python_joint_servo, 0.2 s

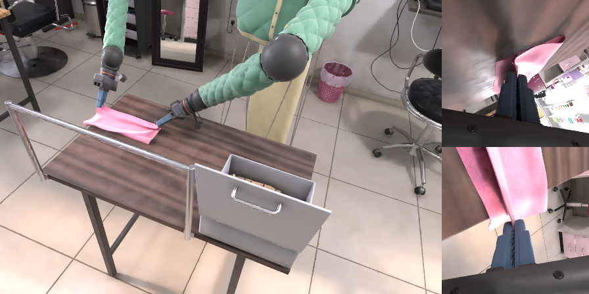R joints 37 70 -70 109 32 -31 -44, 711 -417 795, 63 23 -74, 71 20 67, 2. L joints 87 9 -138 111 -10 -56 -105, 626 -150 797, 62 -55 -56, 76 23 61, 2. Torso joints 780. Camera 1330 587 1653, -62 -38 -69, -60 80 10
right.servo_j([0.639, 1.221, -1.216, 1.910, 0.566, -0.542, -0.773])
right.gripper.move(0.002)
left.servo_j([1.513, 0.160, -2.417, 1.944, -0.173, -0.976, -1.836])
left.gripper.move(0.002)
torso.move(0.780)

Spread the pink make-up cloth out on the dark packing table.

right.servo_j([0.621, 1.218, -1.207, 1.906, 0.531, -0.527, -0.754])
right.gripper.move(0.004)
left.servo_j([1.488, 0.175, -2.396, 1.940, -0.166, -0.978, -1.877])
left.gripper.move(0.004)
